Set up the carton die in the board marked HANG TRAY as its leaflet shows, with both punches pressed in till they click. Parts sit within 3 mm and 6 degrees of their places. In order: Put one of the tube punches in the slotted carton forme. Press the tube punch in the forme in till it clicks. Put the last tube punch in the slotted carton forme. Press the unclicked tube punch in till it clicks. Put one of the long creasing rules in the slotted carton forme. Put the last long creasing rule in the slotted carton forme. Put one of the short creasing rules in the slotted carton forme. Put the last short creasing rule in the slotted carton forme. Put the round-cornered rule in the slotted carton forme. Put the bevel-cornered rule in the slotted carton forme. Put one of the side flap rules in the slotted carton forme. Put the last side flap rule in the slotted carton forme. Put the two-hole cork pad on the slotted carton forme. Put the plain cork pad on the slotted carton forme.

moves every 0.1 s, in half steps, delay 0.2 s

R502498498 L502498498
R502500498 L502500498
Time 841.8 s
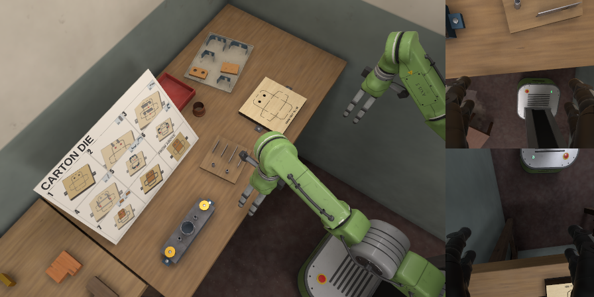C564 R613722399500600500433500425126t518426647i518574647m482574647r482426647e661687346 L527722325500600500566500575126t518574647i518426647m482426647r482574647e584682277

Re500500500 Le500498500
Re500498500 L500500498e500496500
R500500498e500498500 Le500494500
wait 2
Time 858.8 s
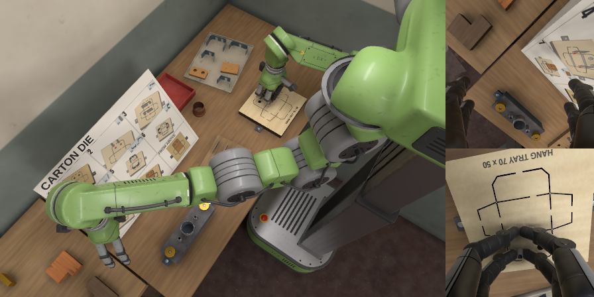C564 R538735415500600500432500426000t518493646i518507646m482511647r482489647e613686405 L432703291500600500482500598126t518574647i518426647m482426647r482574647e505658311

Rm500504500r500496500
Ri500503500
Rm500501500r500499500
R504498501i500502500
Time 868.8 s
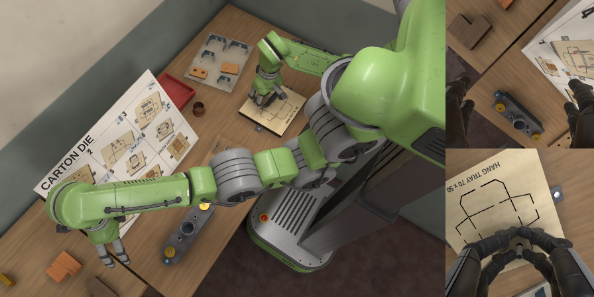C564 R533732408500600500416500446000t518492646i518505647m482510647r482488647e607689405 L432703291500600500482500598126t518574647i518426647m482426647r482574647e505658311

R502508500502502500500t500502499
R502508500
R502508500500500500500
R502508500
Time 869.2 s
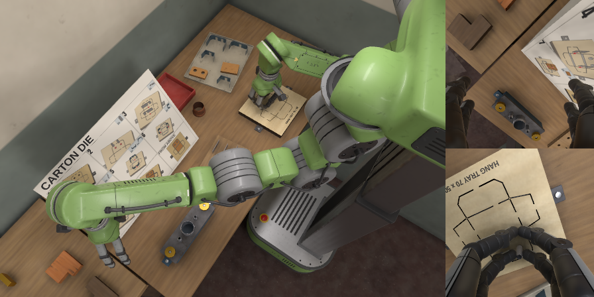C564 R532734407500600500416500446000t518492646i518505646m482510647r482488647e607690405 L432703291500600500482500598126t518574647i518426647m482426647r482574647e505658311

hold
hold
hold
Rt500501499i500498498m500495498r500505498
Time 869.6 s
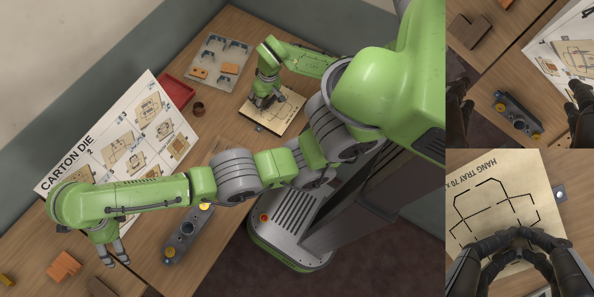C564 R532735407500600500416500446000t518492646i518505646m482510647r482488647e607691405 L432703291500600500482500598126t518574647i518426647m482426647r482574647e505658311

Rt500497500i500504500m500499499r500502499
Rt500493500i500510501m500504500r500498500
Rt500493500i500511501m500505500r500497500
Rm500505500r500497500
hold
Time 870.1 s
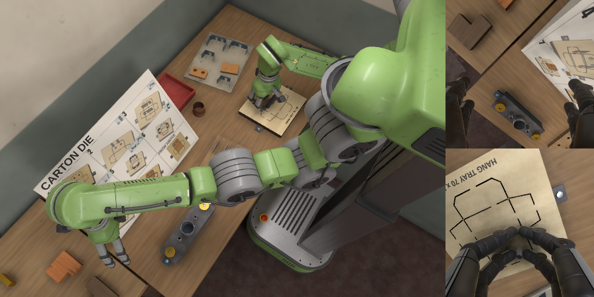C564 R532735407500600500416500446003t518489646i518508646m482511647r482487647e607691405 L432703291500600500482500598126t518574647i518426647m482426647r482574647e505658311

R504494501i500503500r500499500
R504484501
R504482501t500501501i500500499
R504490499i500499500m500499500
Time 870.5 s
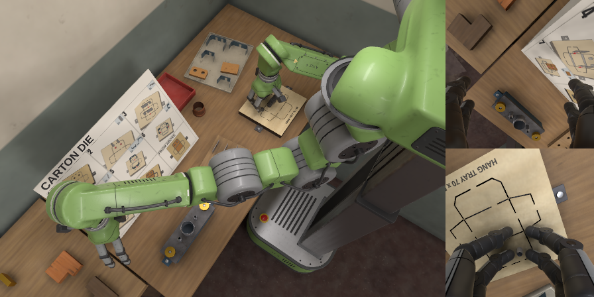C564 R532735408500600500416500446016t518484646i518516647m482516647r482484647e608691405 L432703291500600500482500598126t518574647i518426647m482426647r482574647e505658311

Rt500501500
hold
hold
Rt500505500i500495500m500495500r500505500
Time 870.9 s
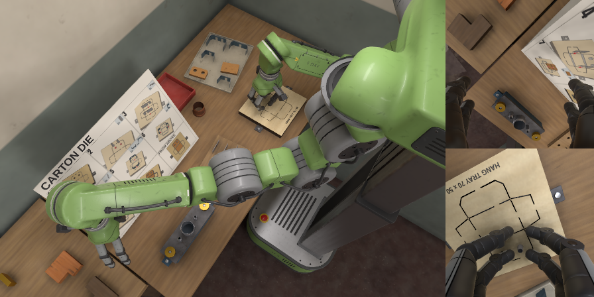C564 R533733407500600500416500446014t518485646i518515647m482515647r482484647e608690405 L433703291500600500482500598126t518574647i518426647m482426647r482574647e505658311

hold
Rt500505500i500495500m500495500r500505500
Rt500505500i500495500m500495500r500505500
R502502502t500505500i500495500m500495500r500505500
R502506502t500505500i500495500m500495500r500505500
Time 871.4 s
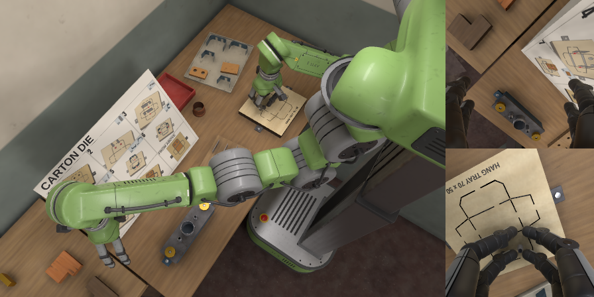C564 R533733407500600500416500446004t518491647i518511647m482510647r482489647e608690405 L432703291500600500482500598126t518574647i518426647m482426647r482574647e505658311

R502510500t500503499i500495498m500495498r500505498
R504512501t500511495i500483492m500484492r500517492
R504516501t500506497i500491496m500491496r500509496
R504518501t500504498i500494498m500494498r500507498
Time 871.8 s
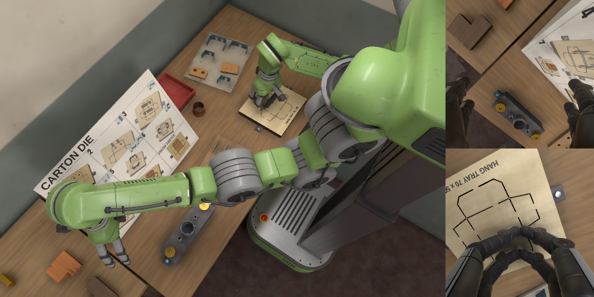C564 R532734407500600501416500446000t518494647i518507647m482506646r482493647e607690405 L433703291500600500482500598126t518574647i518426647m482426647r482574647e505658311

R504518501
Rt500503499i500495498r500507498
Rt500503498
hold
R506516501
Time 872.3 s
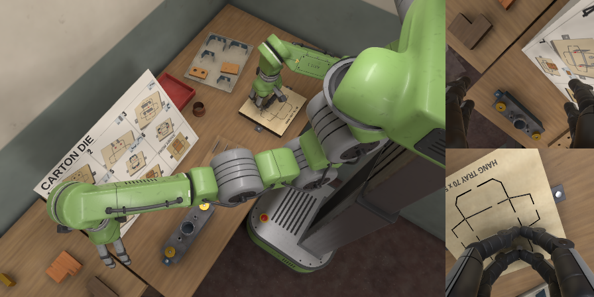C564 R532734407499600501416500446000t518494647i518507647m482506646r482492646e608691405 L433703291500600500482500598126t518574647i518426647m482426647r482574647e505658311

R506502501t500500499i500499498m500498499r500504499
R504488499496498497500t500494500i500505499m500504500r500498500
R498474487498492498500t500491500i500509500m500508500r500493500
R493464472500482500500
R487474451500460500500i500505501
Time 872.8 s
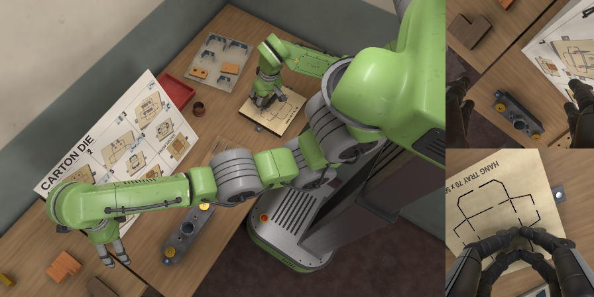C564 R533733407500600500416500446000t518492646i518508646m482507646r482493646e608690405 L432703291500600500482500598126t518574647i518426647m482426647r482574647e505658311

R479488437498440500500
R477496437498430500500
R480498443500426502500t500501500i500499500
R481498448500426502500
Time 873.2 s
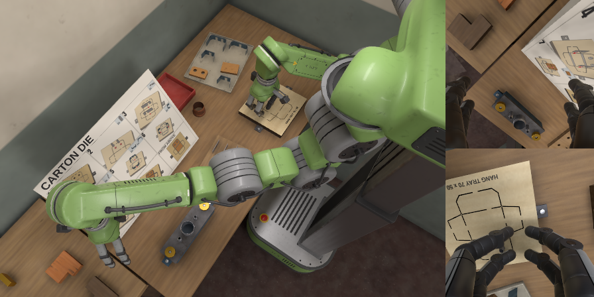C564 R529728398500600501435501424014t518485646i518515647m482514646r482486646e603686405 L433703291500600500482500598126t518574647i518426647m482426647r482574647e505658311

R485498448498426500500
R485498450498426500500
R484498452498426502500
R484500452498426502500
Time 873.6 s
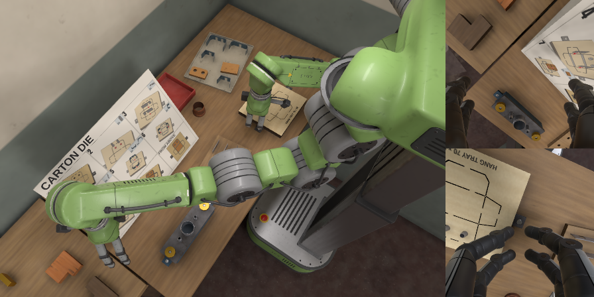C564 R524728385500600501485501401012t518486646i518514647m482514646r482486646e597684402 L432703291500600500482500598126t518574647i518426647m482426647r482574647e505658311

R483498450500426502500
R483498448500428500500
R482498446500428500500
R481500439498428502500
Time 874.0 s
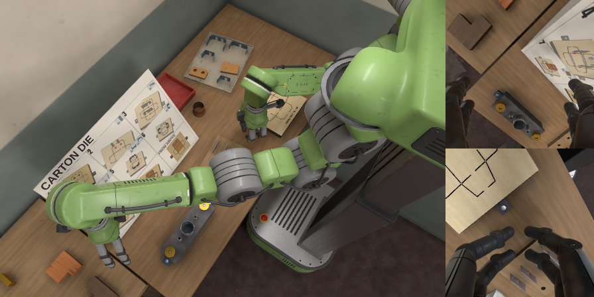C564 R520728374500600500541500409012t518486646i518514647m482514646r482486646e592682399 L433703291500600500482500598126t518574647i518426647m482426647r482574647e505658311

R479504437498432502500
R483512448500450502500
R490516464500470502500
R497510483
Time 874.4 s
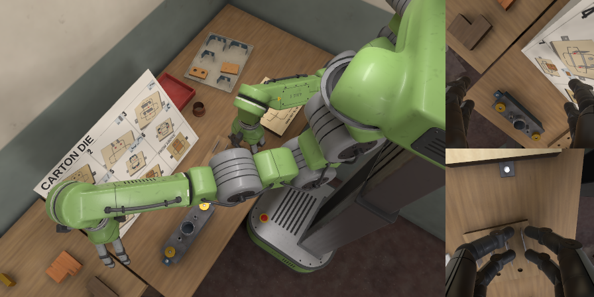C564 R515729361500600500582500443012t518486646i518514647m482514646r482486646e584679394 L432703291500600500482500598126t518574647i518426647m482426647r482574647e505658311

R501502496498498500500
R504500501498500500500
hold
R502502502
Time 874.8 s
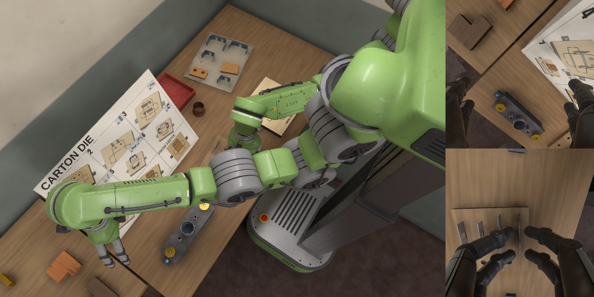C564 R513731356500600500589500454012t518486646i518514647m482514646r482486646e582679391 L432703291500600500482500598126t518574647i518426647m482426647r482574647e505658311

R502514502
R504526503
R504524503
R504516501
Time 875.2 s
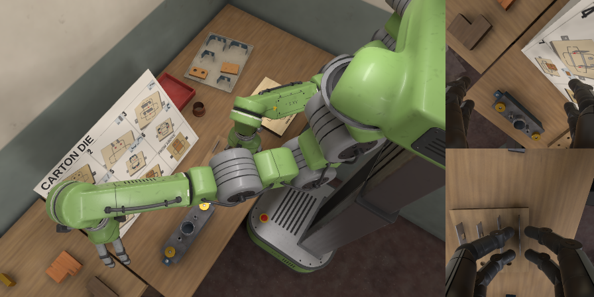C564 R514732356500600500589500454012t518486646i518514647m482514646r482486646e582680391 L432703291500600500482500598126t518574647i518426647m482426647r482574647e505658311

hold
hold
R502498500
R502500500
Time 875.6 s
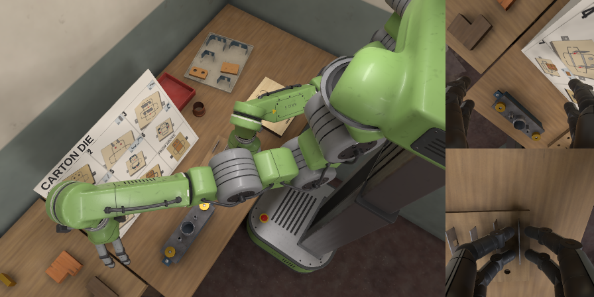C564 R514736356500600500589500454012t518486646i518514647m482514646r482486646e582682392 L432703291500600500482500598126t518574647i518426647m482426647r482574647e505658311

Rt500502500i500497500m500498500r500502500
Rt500504500i500495500m500496500r500504500
Ri500495500r500504500
Rt500504500i500495500m500496500r500504500
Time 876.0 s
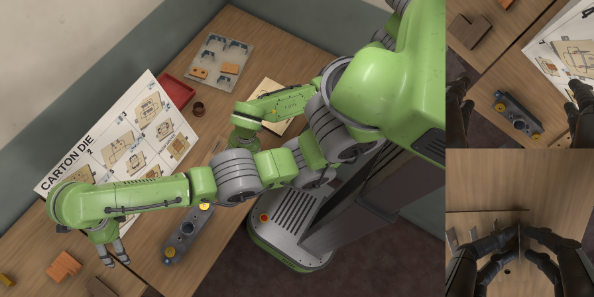C564 R514737356500600500589500454010t518487646i518513647m482514646r482487646e582682392 L432703291500600500482500598126t518574647i518426647m482426647r482574647e505658311

Rt500504500i500495500m500496500r500504500
Rt500504500i500495500m500496500r500504500
R502496500t500504500m500496500r500505500
R502486500t500499500i500500499m500496500
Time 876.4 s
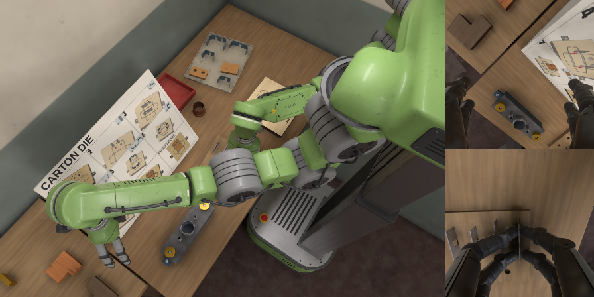C564 R514737356500600500589500454000t518492646i518507647m482509646r482491646e582682392 L432703291500600500482500598126t518574647i518426647m482426647r482574647e505658311

R504474503t500509496i500485493m500488494r500513494
R507460507t500518490i500472483m500475485r500525485
R509452516t500525485i500465476m500467477r500533476
R523458543502502502500t500524485
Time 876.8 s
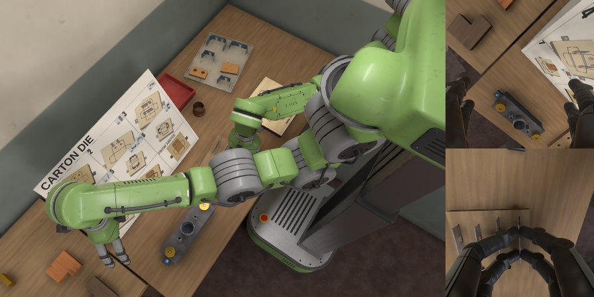C564 R514733357500600500589500454000t518493646i518505646m482506646r482494647e582681392 L432703291500600500482500598126t518574647i518426647m482426647r482574647e505658311

R536470572504504503500r500532478
R544484592506506501500
R547494600506508501500
R548500602508508503500e563510534
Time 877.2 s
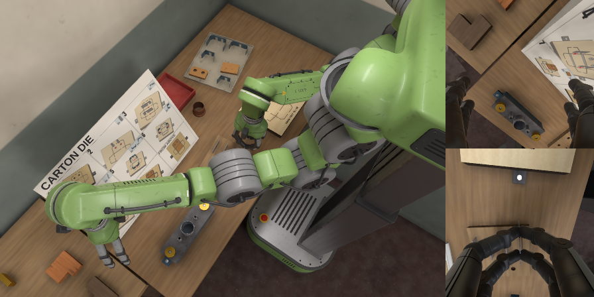C564 R519725368498600501588502453000t518494646i518505646m482506645r482495645e588678396 L432703291500600500482500598126t518574647i518426647m482426647r482574647e505658311

R546502602508508503500
R547502600508508503500
R547502598508508503500
R544512592508508501500
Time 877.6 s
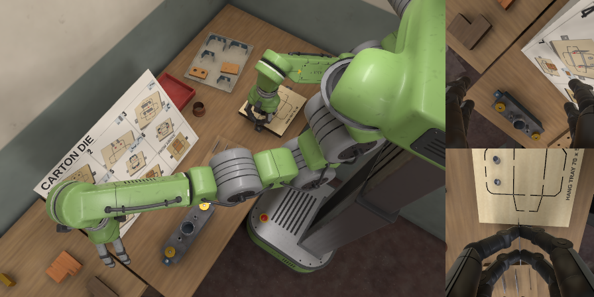C564 R527724388496600504585506448000t518494646i518505646m482506645r482495645e603680404 L433703291500600500482500598126t518574647i518426647m482426647r482574647e505658311

R538524580506506501500
R526534556
R515536529504502501500
R506522511
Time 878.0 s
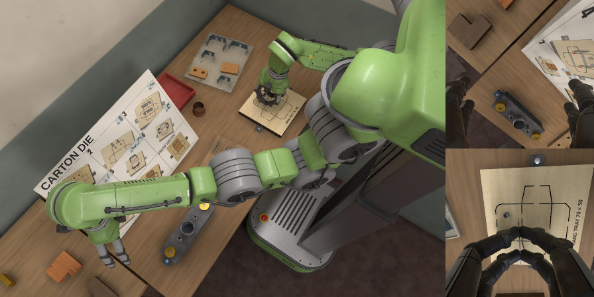C564 R537728409494599508582510444000t518494645i518505646m482506645r482495645e615681406 L433703291500600500482500598126t518574647i518426647m482426647r482574647e505658311

R504508503
Rt500520487i500469478m500471480r500529480
hold
hold
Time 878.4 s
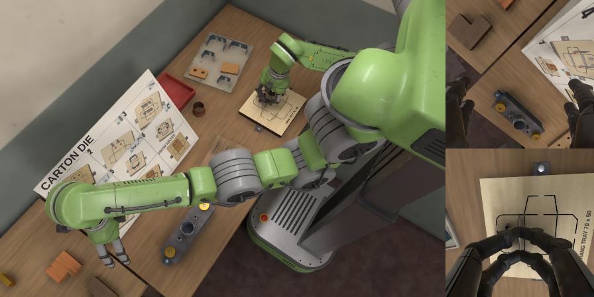C564 R537731411493599510582511443000t518496645i518503645m482504644r482497644e617682405 L432703291500600500482500598126t518574647i518426647m482426647r482574647e505658311

Rt500520488i500469479m500472482r500529481
R502500500500500500500t500516491i500474484m500477486r500524485
R502500500t500513494i500479489m500483491r500518491
Rt500511495i500481490m500484492r500517491
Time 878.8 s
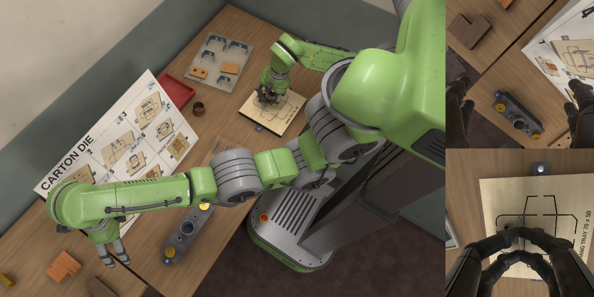C564 R537731411493599510582511443000t518495645i518504645m482503644r482496644e617682405 L433703291500600500482500598126t518574647i518426647m482426647r482574647e505658311

Rt500509496i500485492m500487494r500514493
Rt500507497i500489494m500491496r500510495
Rt500504498i500493497m500496498r500506498
R502500500t500503498i500494497r500505498
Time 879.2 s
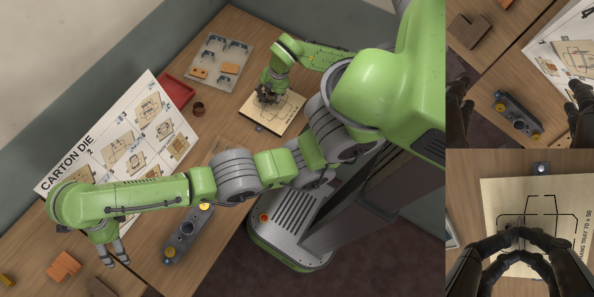C564 R537731411493599510582511443000t518495646i518503646m482504645r482496645e617682405 L432703291500600500482500598126t518574647i518426647m482426647r482574647e505658311

Rt500502498i500495497m500497498r500504498
hold
Rt500502498i500496497m500497498r500503498
R504500501t500502499i500497498m500499499r500501499
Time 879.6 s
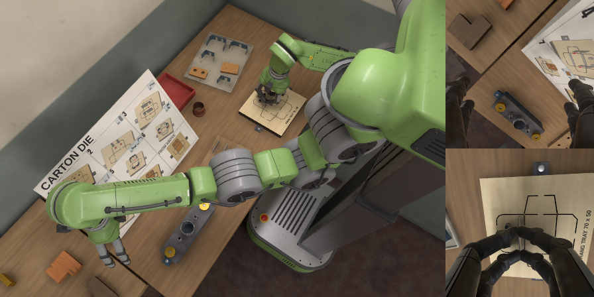C564 R537731411493599510582511443000t518493646i518504645m482505645r482496645e617682405 L432703291500600500482500598126t518574647i518426647m482426647r482574647e505658311

R506506501498500500500t500498499i500502499m500504500r500496500
R506508503t500493500i500509501m500511501r500488501e498508500
R506508503496498497500t500491501i500512502m500514503r500485503
Rm500510502
R500500502496498499500t500498501i500505501m500504501r500495501
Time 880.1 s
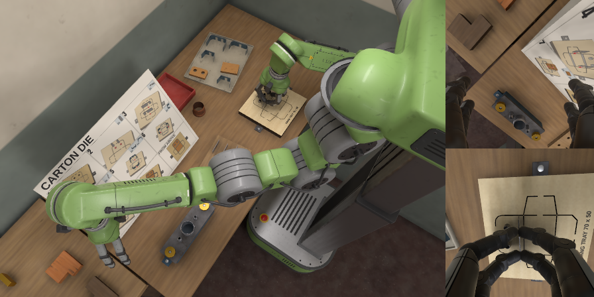C564 R537732411494599509582510443001t518490645i518507645m482509644r482492644e617683405 L433703291500600500482500598126t518574647i518426647m482426647r482574647e505658311

R500502502i500501500r500500501
R502502502496500501500t500501500m500499500r500502500
R502502500496500501500t500501500i500499500m500498500
R502502500496498499500r500502500
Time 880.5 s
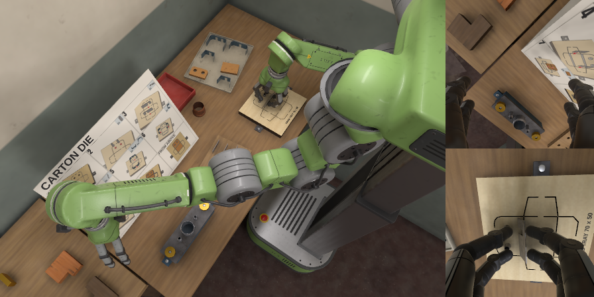C564 R537733411495600506583508444016t518484646i518516647m482518646r482482647e616683405 L432703291500600500482500598126t518574647i518426647m482426647r482574647e505658311

Rt500501500m500498500
Ri500499500
Rr500501500
hold
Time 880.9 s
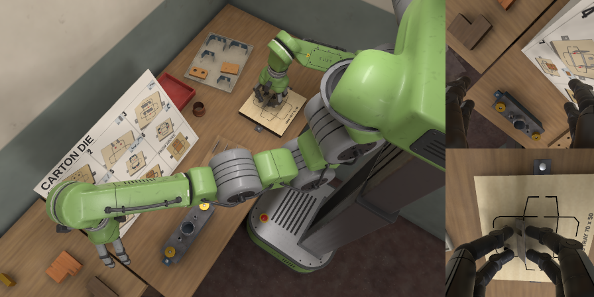C564 R537733411495600504583506445014t518485646i518515647m482516646r482484647e616684405 L433703291500600500482500598126t518574647i518426647m482426647r482574647e505658311

Rt500501500m500499500r500501500
Rr500501500
hold
hold
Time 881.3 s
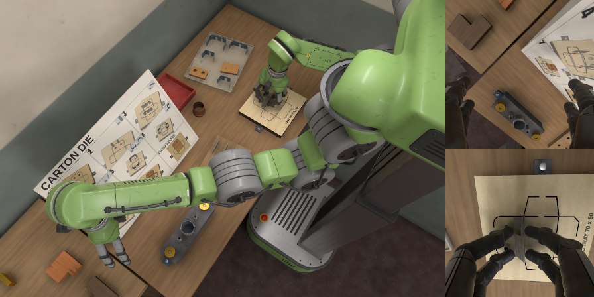C564 R537733411495600504583506445013t518485646i518515647m482515646r482485647e616684405 L432703291500600500482500598126t518574647i518426647m482426647r482574647e505658311

R502498502
R500496502500500502500
R500496502502500502500
R500496502
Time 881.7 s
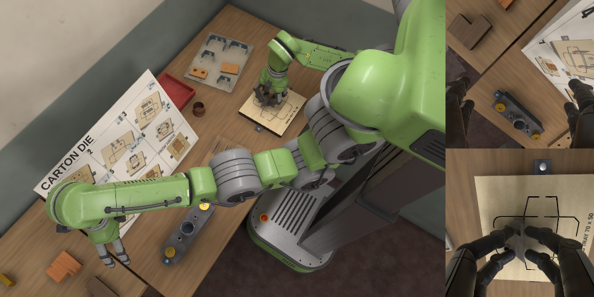C564 R537733412495600504583506445012t518486646i518515647m482514646r482486647e616684405 L432703291500600500482500598126t518574647i518426647m482426647r482574647e505658311

R500498502
R499498504502498502500
R499498504
R500500502
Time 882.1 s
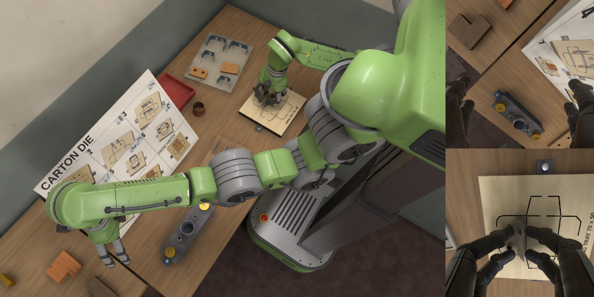C564 R536732412494600504583507445012t518486646i518515647m482514646r482486647e616684405 L432703291500600500482500598126t518574647i518426647m482426647r482574647e505658311

R500502502500500502500
R500502502
R500502502502500502500
R502502500
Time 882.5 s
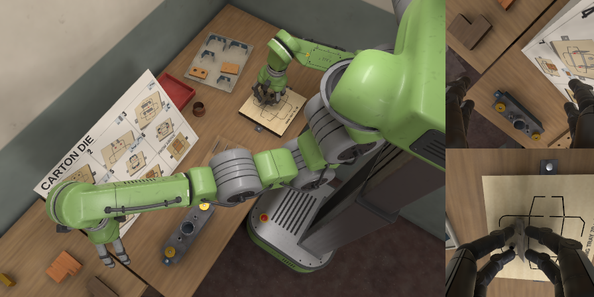C564 R535733412493600505583509445012t518486646i518515647m482514646r482486647e616684405 L432703291500600500482500598126t518574647i518426647m482426647r482574647e505658311

hold
hold
Ri500499500r500501500
R500500502t500504500i500494500m500496500r500505500
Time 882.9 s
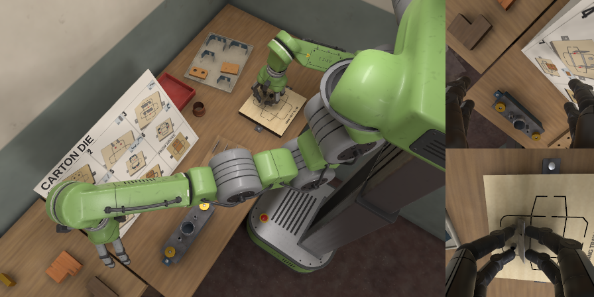C564 R535733413492600506583510446012t518486646i518515647m482514646r482486647e616684405 L432703291500600500482500598126t518574647i518426647m482426647r482574647e505658311

R497498504
R497498504t500504500i500494500m500495500r500506500
R499500504t500504500i500494499m500495500r500506499
Rt500504500i500495499m500495500r500506499
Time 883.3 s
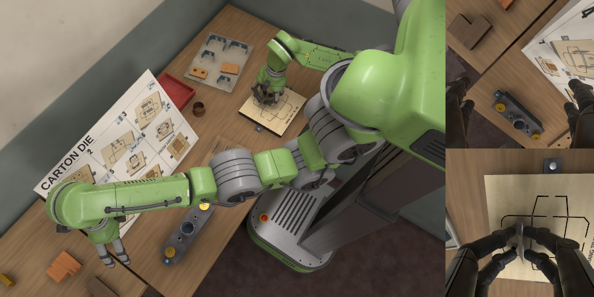C564 R535733413492600506583510446006t518489646i518511647m482512646r482489647e615684405 L433703291500600500482500598126t518574647i518426647m482426647r482574647e505658311

Rt500504500i500496500m500495500r500504500
R502500500t500504498i500493497m500494497r500506497
Rt500513493i500479489m500480489r500520489
Rt500521487i500468478m500469479r500531479
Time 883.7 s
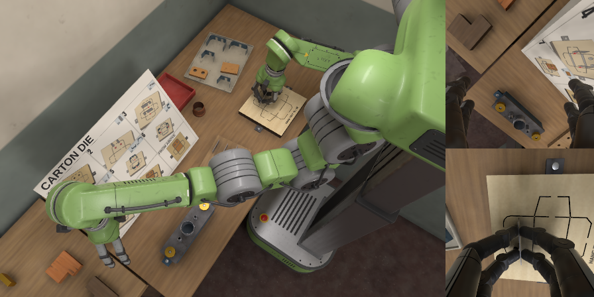C564 R534733413492600506583510446000t518492647i518507647m482508647r482494647e615684405 L432703291500600500482500598126t518574647i518426647m482426647r482574647e505658311

Rt500523486i500466476m500467478r500533477
hold
Ri500467477
hold
hold
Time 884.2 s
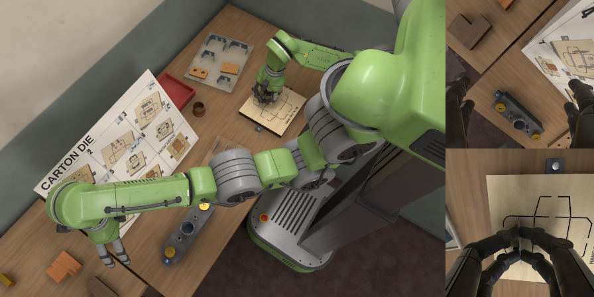C564 R534733413492600506583510446000t518494645i518505646m482506645r482495645e615684405 L432703291500600500482500598126t518574647i518426647m482426647r482574647e505658311

R504496499502500500500
R509494496504502501500
R514496492506506501500
R516498491506506499500
R516498491506506499500
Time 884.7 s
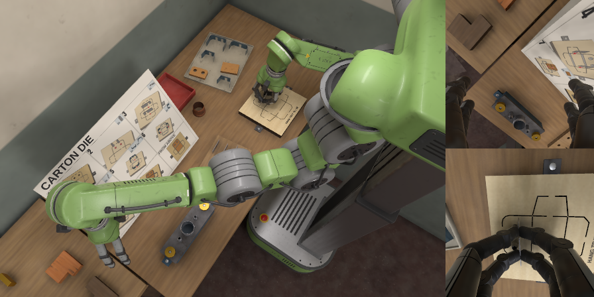C564 R535732413492599508583511445000t518494645i518505646m482506645r482495645e616684405 L432703291500600500482500598126t518574647i518426647m482426647r482574647e505658311

R514498492506506501500
hold
hold
hold
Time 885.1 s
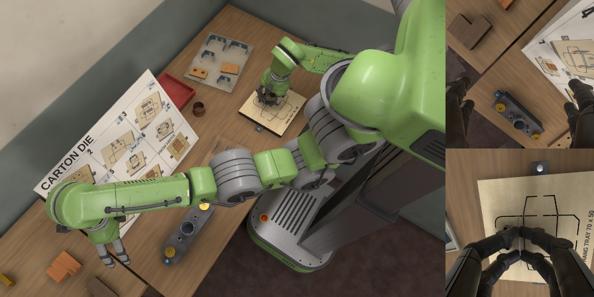C564 R538732411492599513580514442000t518494645i518505646m482506645r482495645e618684406 L433703291500600500482500598126t518574647i518426647m482426647r482574647e505658311

R504502499498500498500
R506506499499500496500
R507506497
R507502497
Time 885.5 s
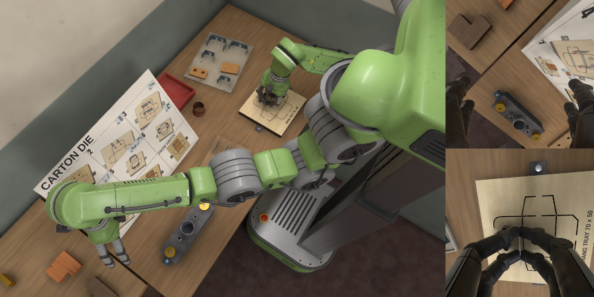C564 R538733411493599512580513441000t518494645i518505646m482506645r482495645e618684406 L432703291500600500482500598126t518574647i518426647m482426647r482574647e505658311

R509502496
R509502496
R505500497498500498500
R500500498495500493500
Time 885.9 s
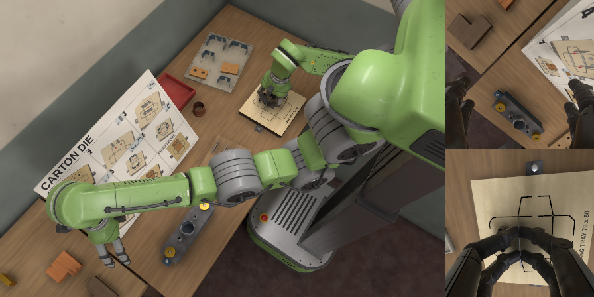C564 R539733410494599512580512441000t518494645i518505646m482506645r482495645e618684406 L432703291500600500482500598126t518574647i518426647m482426647r482574647e505658311

R498502502494500491500
R497500504492502490500
R499500506493502493500
R502500509497500495500
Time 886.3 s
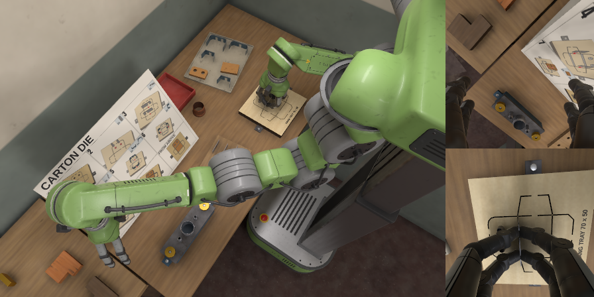C564 R538734410499600509580506441000t518494645i518505646m482506645r482495645e616684405 L432703291500600500482500598126t518574647i518426647m482426647r482574647e505658311

R505500507496500499500
R504502503495500503500
R504506503495500503500
R502508502495500503500
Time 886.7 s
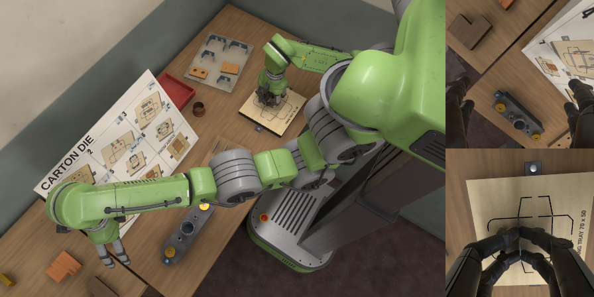C564 R538734411502600505580501440000t518494645i518505646m482506645r482495645e613683405 L432703291500600500482500598126t518574647i518426647m482426647r482574647e505658311

R502506500497500504500
hold
hold
hold
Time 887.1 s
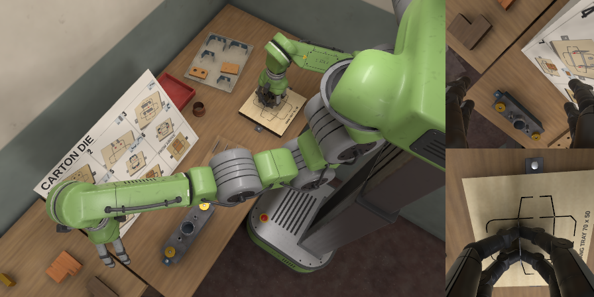C564 R538735411500600502580502440000t518494645i518505646m482506645r482495645e615684405 L433703291500600500482500598126t518574647i518426647m482426647r482574647e505658311

Rt500512494i500482490m500483491r500517491
Rt499500500i500499500m500499500r500501500
Rt500499500i500501500m500501500r500499500
Rt500499500i500501500m500501500r500499500
Rt500499499i500501499m500501499r500499499
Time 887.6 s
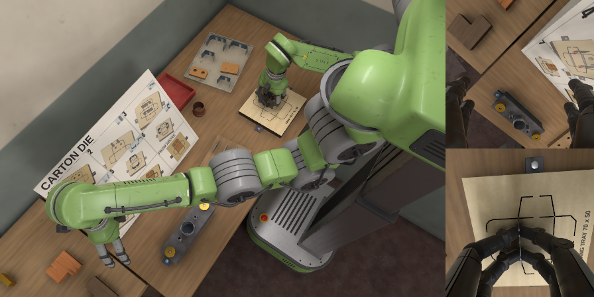C564 R538735411500600502580502440000t518493646i518506647m482507646r482494646e615684405 L432703291500600500482500598126t518574647i518426647m482426647r482574647e505658311

Rt500498499i500502499m500502499r500498499
Rt500494500i500507500m500506500r500493500
hold
Rm500504501r500495501
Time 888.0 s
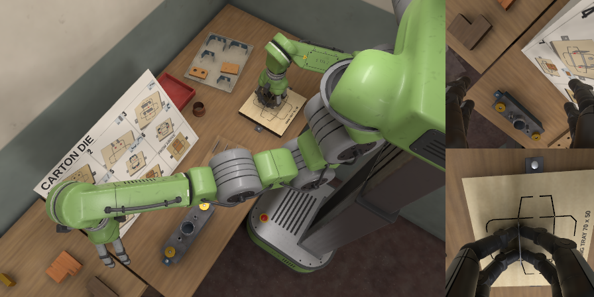C564 R538735411500600502580502440002t518491645i518508646m482509645r482492645e615684405 L432703291500600500482500598126t518574647i518426647m482426647r482574647e505658311

Rt500499501
Rr500497501
hold
Rm500501501r500496501
